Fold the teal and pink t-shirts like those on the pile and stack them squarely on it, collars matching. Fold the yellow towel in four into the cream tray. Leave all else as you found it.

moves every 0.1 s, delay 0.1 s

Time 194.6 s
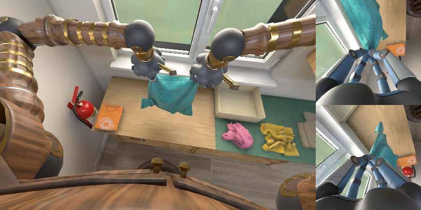C562 R554630348505595531400505499000t500492681i509500683m501511680r489499681e647532305 L496630356505595531528529408001t500511680i511498680m500491679r488498680e391574348

R498513471488500502500 L499512472488499502500
R498514472488500502500 L499513473488499502500
R499514473488500502500e503511501 L498514473488500502500
R498516472489500502500 L498516472488500502500
R498519471489500502500 L498518471488500502500
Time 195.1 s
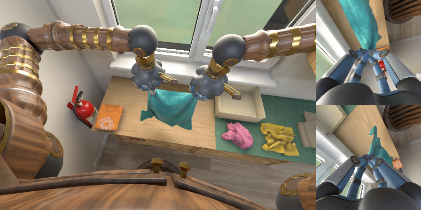C562 R553638331501599510400501498000t500492681i509500683m501511680r489499681e649539304 L495638341502599510528509404001t500511680i511498680m500491679r488498680e393581348

R498521471488500501500 L498521471489500502500
R498522476489500501500 L498523476489500501500
R498523483490500502500 L499523483490500501500
R499524494496500501500e499517505 L499523494496500501500e499513496
R500524504502500499500 L500524505502500500500e498509496
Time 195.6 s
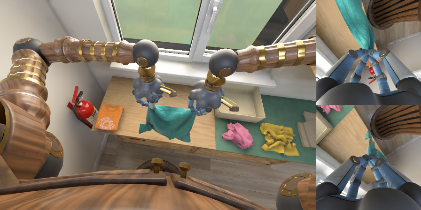C562 R552649320498600492400498498000t500492681i509500683m501511680r489499681e650549306 L495649329499600491528492404001t500511680i511498680m500491679r488498680e393591346

R500523515506500499500 L500524515506500499500e495508495
R500523521508500499500 L500524521508500498500e495506495
R501523523509500498500 L501523523509500498500
R501523523509500499500 L501522523509500498500
R501522522508500499500 L501521522508500498500
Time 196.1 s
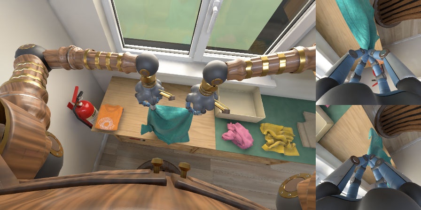C562 R552664330500600503400500498000t500492681i509500683m501511680r489499681e648558310 L495664339500600503528503404001t500511680i511498680m500491679r488498680e391596343

R501520522508501499500 L501521522507500499500
R500520522507500499500 L501520522507500499500
R501520523507500499500e493513507 L501520522507500499500e499513494
R501520523507500499500e493513506 L501520523507500498500e499514493
R502519523508500499500e494516504 L500520523508500498500
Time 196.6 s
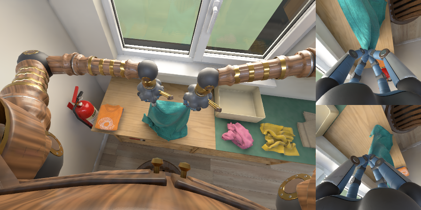C562 R553675342502599514400502499000t500492681i509500683m501511680r489499681e645564313 L496675351502599514528513405001t500511680i511498680m500491679r488498680e391600341

R501519523508500499500e494517504 L500519523508500499500
R501520522507500499500e493516505 L501519523507500499500
R501520522507500499500e493516505 L502520523507500499500
R502520523507500499500 L502520522507500498500
R502520523506500499500 L502520522506500498500
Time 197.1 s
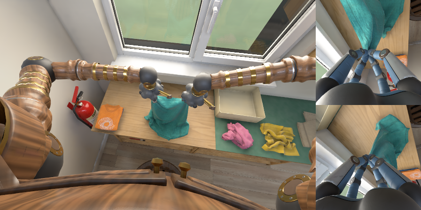C562 R554688357504596528400505499000t500492681i509500683m501511680r489499681e641575316 L497687367504596528528526407001t500511680i511498680m500491679r488498680e391605339

R501521521505500499500 L501521522505500499500
R501521521504500500500 L501521522504500499500e507507500
R501521522504500500500 L501521522503500499500e507505501
R501521522504500500500 L501521522503500499500
R501522521503500500500 L501521522504500499500
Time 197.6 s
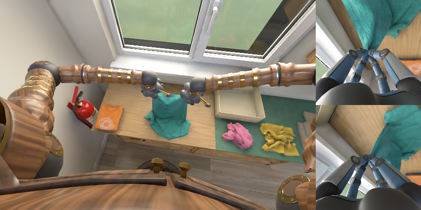C562 R555700371505594535400506500000t500492681i509500683m501511680r489499681e637584317 L498700380506594534529532410001t500511680i511498680m500491679r488498680e394610338

R502521522504500499500 L502521522504500499500
R501521521504500499500e487515506 L502521521504500499500e511508502
R501521521504500500500e487513506 L502521521504500499500
R501521521504500500500e487516504 L501521521503500499500
R502522522504500500500 L502522521503500500500
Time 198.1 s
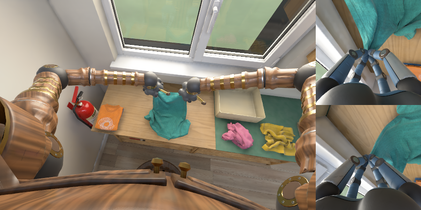C562 R555711382506592540400507500000t500492681i509500683m501511680r489499681e632590319 L499711392506591540529537412001t500511680i511498680m500491679r488498680e398614338

R502522521503500500500 L502522521504500500500
R502522521503500499500 L502522521504500499500
R502521521504500499500 L502521521504500499500e514510501
R502521521 L502521521503500499500e516509502
R502522520502500500500 L502522521502500499500e518509502
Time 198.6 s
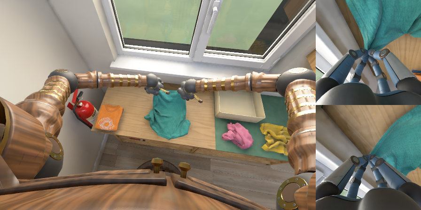C562 R557725396507589545400508501000t500492681i509500683m501511680r489499681e623602321 L500725406507589546529542414001t500511680i511498680m500491679r488498680e407621338

R502522521502500500500 L502522521e520508503
R502522521502500500500 L503522521502500499500e522508503
R502521521 L503521521
R502522520502500500500 L503521521
R502522520 L502522520501500500500
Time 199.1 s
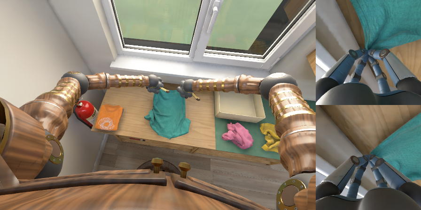C562 R558737408508588547400508501000t500492681i509500683m501511680r489499681e614608322 L501737417508588547530543415001t500511680i511498680m500491679r488498680e415624339

R502522520 L502522519502500500500
R502520518501500500500e471514505 L503519519e529506503
R502517516502500500500e472513504 L503517516e529504503
R502513513 L502513513e526505501
R501509508 L501510508501500499500e521504500
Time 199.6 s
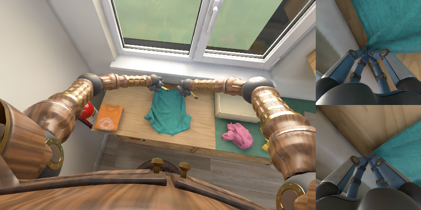C562 R559749419508587549400508501000t500492681i509500683m501511680r489499681e601616324 L502749428508587549529545415001t500511680i511498680m500491679r488498680e429628340

R500504503 L501504504e514502500
hold
hold
hold
hold
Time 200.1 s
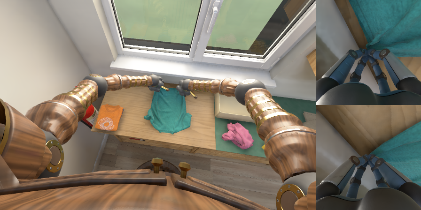C562 R559752422508587549400508501000t500492681i509500683m501511680r489499681e597619324 L502752431508587549530545416001t500511680i511498680m500491679r488498680e433629340

R501499499
hold
hold
hold
R500501498t500526481i459500470m499464472r537501471 L500501498t500476483i465502473m500532475r535502473
R500503498t500509490i483500487m499483486r517501486 L500504499t500491491i483502486m500514487r517502486
